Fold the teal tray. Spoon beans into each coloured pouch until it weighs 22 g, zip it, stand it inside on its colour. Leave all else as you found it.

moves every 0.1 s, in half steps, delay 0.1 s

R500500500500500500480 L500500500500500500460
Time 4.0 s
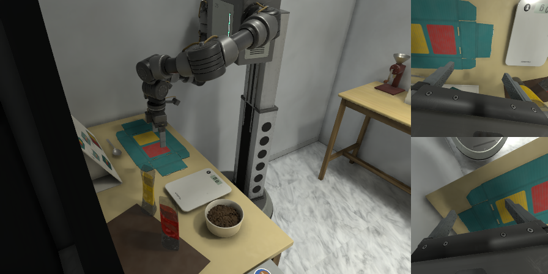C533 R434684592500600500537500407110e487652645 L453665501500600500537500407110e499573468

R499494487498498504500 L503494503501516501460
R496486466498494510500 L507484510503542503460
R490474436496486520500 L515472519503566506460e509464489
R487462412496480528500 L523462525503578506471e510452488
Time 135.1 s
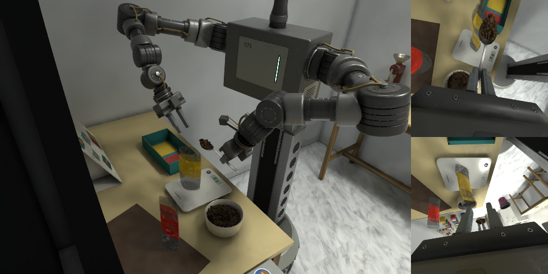C533 R480644485552580471563487577030e423564560 L513649449465585541574498568008e594573394

L456502540503500500500
L469512525503498497500
L489532515507496493500
L499542511513494488500
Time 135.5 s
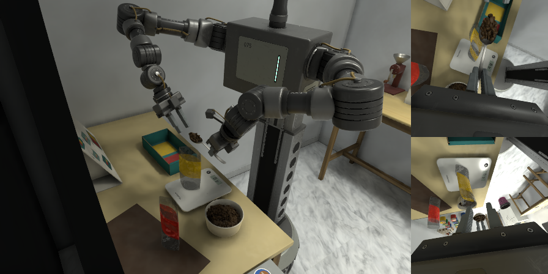C533 R480644485552580471563486577030e423564560 L505649457467584542573495568008e581572397

L509538513522490477500
L512522516529486466500
L513508518534486461500
L510500517537486461500
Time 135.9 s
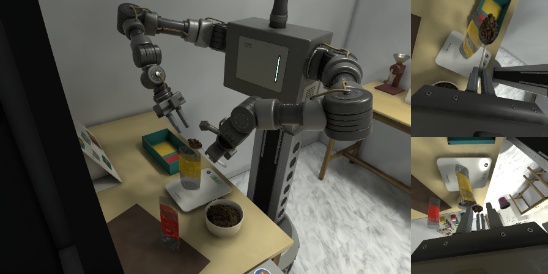C533 R480644485552580471563487577030e423564560 L507656459478582553565472570008e577578398

L509498516540486461500
L506494513539486462500
L505494512541486462500
L505494512543486467500
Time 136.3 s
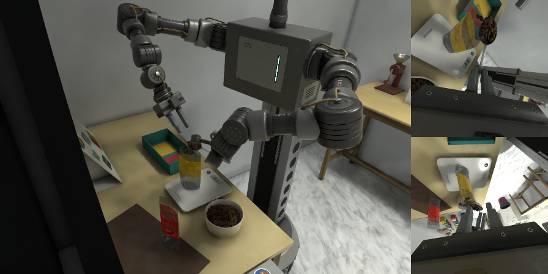C533 R480644485552580471563487577030e423564560 L508655462492569572547438564008e574584399

L504496510544486468500
L502498509547484471500
L501498507548484473500
L501498507548482475500
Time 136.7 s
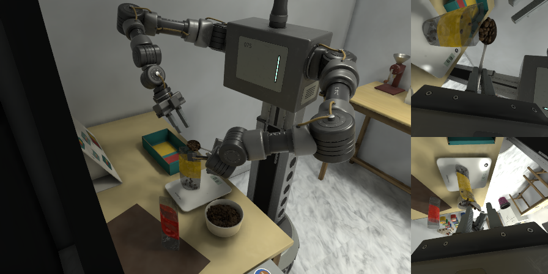C533 R480644485552580471563487577030e423564560 L509654464496544590525414544008e574594400

L500496506548482478500
L500498506548482478500
L501498504546484480500
L500498503539488483500
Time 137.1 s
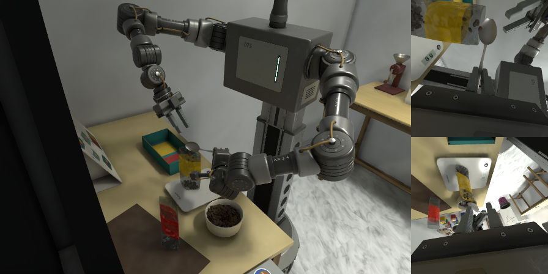C533 R480644485552580471563487577030e423564560 L509654465490514598506401515008e579610401

L499500501524492491500
hold
hold
L501498501500500500500
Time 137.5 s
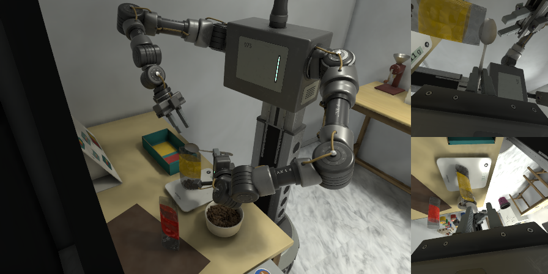C533 R480644485552580471563487577030e423564560 L509654465485500599500400500008e582619404

hold
hold
L500500500
hold
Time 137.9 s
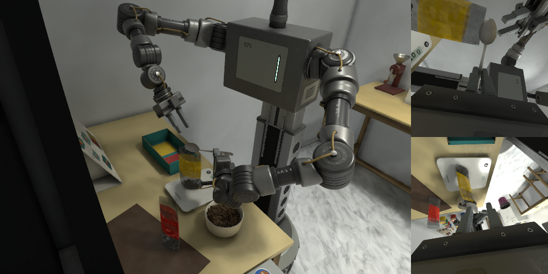C533 R480644485552580471563487577030e423564560 L509654466485500599500400500008e582619404

hold
hold
hold
hold
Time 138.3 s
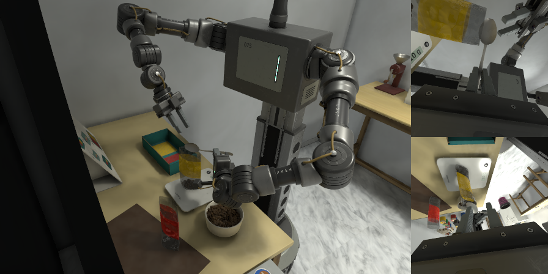C533 R480644485552580471563487577030e423564560 L509654466485500599500400500008e582619404

hold
L500480497487504506500
L500460494473508511500
L500440492458512516500
L505442490454516515500
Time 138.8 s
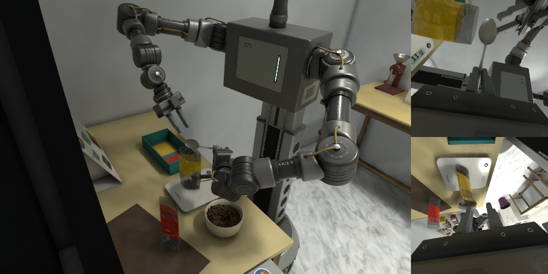C533 R480644485552580471563486577030e423564560 L509649465488511599505401512008e582614402

L515454472451516509500
L529478455449516500500
L544496433441518494500
L555504418431524492500
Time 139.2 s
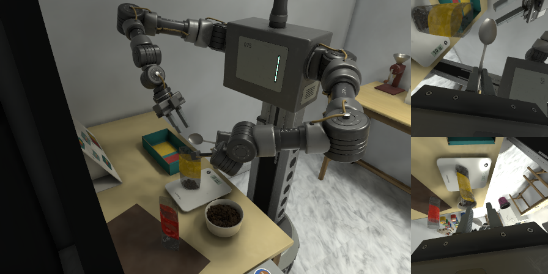C533 R480644485552580471563486577030e423564560 L513642459497543590512411543008e580592397

L560512405424528494500
L561522404424530494500e475376526
L561534401424532494500
L561546398424532494500
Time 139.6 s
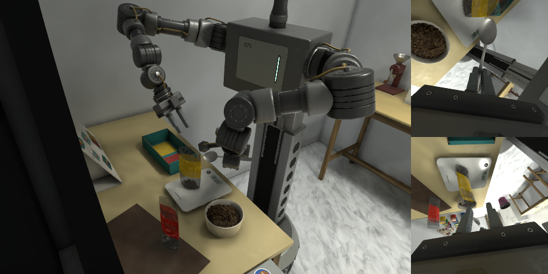C533 R480644485552580471563486577030e423564560 L524645440514581557520442579008e576567400

L560560397425534495500
L557570399428536495500
L547570414439534496500
L533566432453528496500
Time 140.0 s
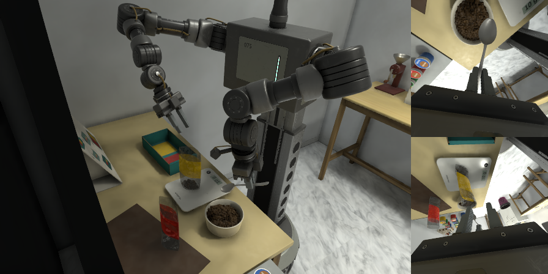C533 R480644485552580471563487577030e423564560 L536656420524597507539483591008e571557404

L518568454473516497500
L509572468
L500570479499502501500
L496562487
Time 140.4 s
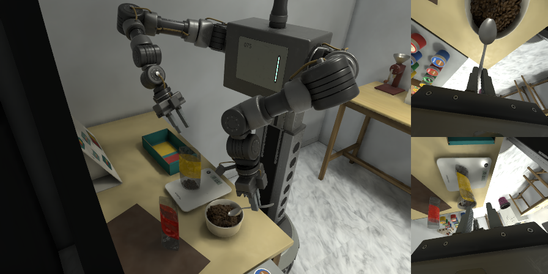C533 R480644485552580471563487577030e423564560 L539670411526596489548497588008e566563405

L490552498501500504500
L485542508503500506500e502544493
L483536510502500509500e505542493
L481536512505500509500
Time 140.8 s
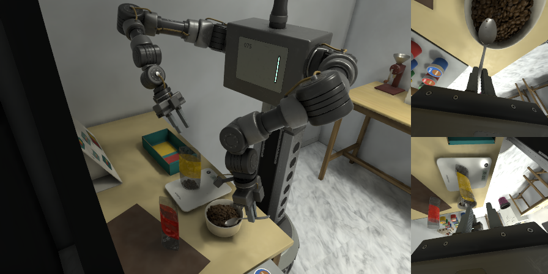C533 R480644485552580471563487577030e423564560 L537680411523597490548497588008e565572404

L477532513506500513500
L475530514512500519500
L475526517517500531500e565538471
Re499500501 L480520513522500539500e597546461
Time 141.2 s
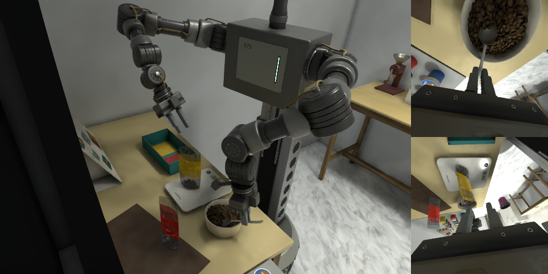C533 R480644485552580471563487577030e423564560 L532686414513599496548497587008e567578402

L490512507525500545500
L499504501528500545500
L506498500528500545500
L510496502526500547500
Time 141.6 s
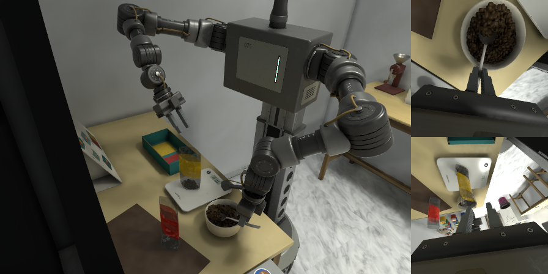C533 R480644485552580471563487577030e423564560 L530688415484598513549497587008e589586395

L517494506526500547500
L521492508525500542500
L521478505517500528500
L515470502508500515500
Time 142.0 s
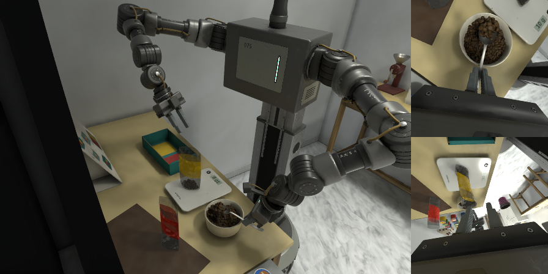C533 R480644485552580471563487577030e423564560 L534687416457586528550497587008e614593394

L506474503
hold
hold
L501500499
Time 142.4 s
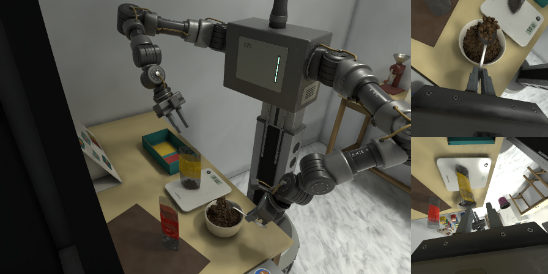C533 R480644485552580471563487577030e423564560 L535683416454584529550497586008e621592394

hold
hold
L497492511500504500500
L490482522500508500500
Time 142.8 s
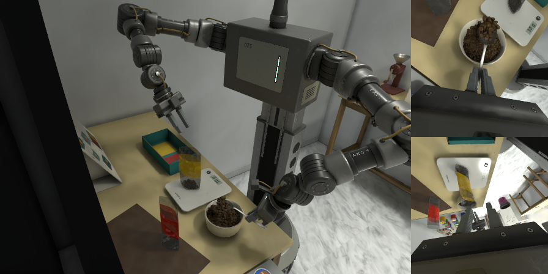C533 R480644485552580471563487577030e423564560 L535683416454584529550497586008e621592394

L484466536500514500500
L481452547500516500500
L475438558501520499500
L469428564501522499500e454456494
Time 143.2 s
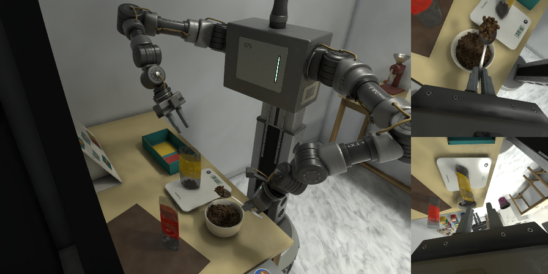C533 R480644485552580471563486577030e423564560 L532676424457584533558497581008e618589394

Re500500500 L463420566500522500500e448450496
L460420566500518500500e443448500
L457424566500514500500e440454503
L453426564500512500500
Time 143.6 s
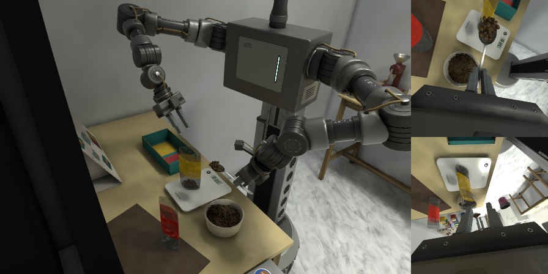C533 R480644485552580471563486577030e423564560 L525661436462584539568497573008e608580393

L447434567501510501500
L440444565501508501500
L439464561
L441482554
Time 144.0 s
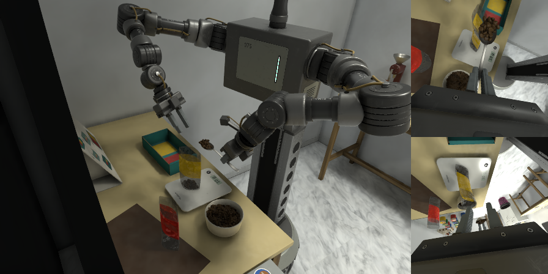C533 R480644485552580471563487577030e423564560 L514649449465584541573497568008e595573394

L457502539501498499500
L473516527503498497500
L489532515507496493500
L501542510513494488500
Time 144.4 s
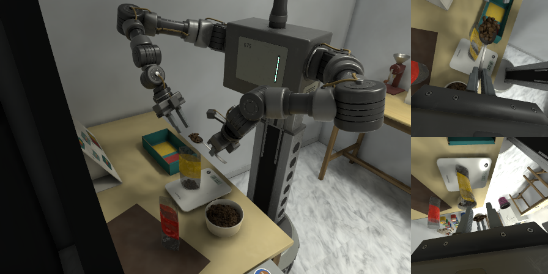C533 R480644485552580471563487577030e423564560 L506650457466584542572495569008e582572397

L508536512522490477500e483528505
L512522516531486466500e481520506
L512506519534484461500
L512500519537486461500
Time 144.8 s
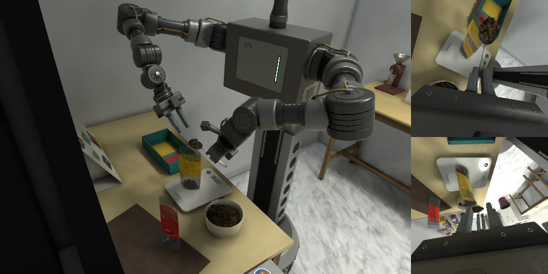C533 R480644485552580471563487577030e423564560 L507656459477581554564471571008e578578398

L509496516540486461500
L508496512541486462500
L505494512543486464500
L504494513543486467500
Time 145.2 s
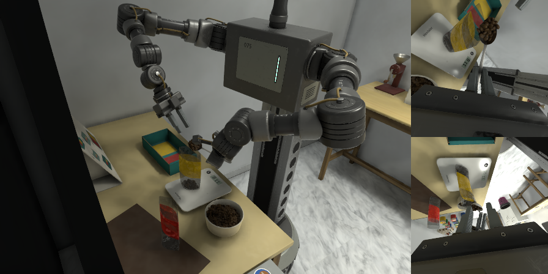C533 R480644485552580471563487577030e423564560 L509655462491568573545438564008e576584398

L502496511545486470500
L501496510545484472500
L501498507548484475500
L501498507549482477500
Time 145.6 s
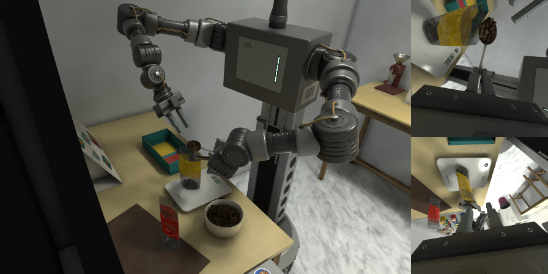C533 R480644485552580471563487577030e423564560 L509654464494545589524414545008e576594399

L501498504549482477500
L501498504548484478500
L498498504546486482500
L498498504540486485500
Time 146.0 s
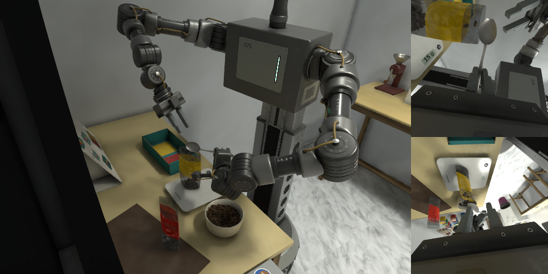C533 R480644485552580471563487577030e423564560 L510654465488514598506401515008e581610401

L499498501524490491500
hold
hold
hold
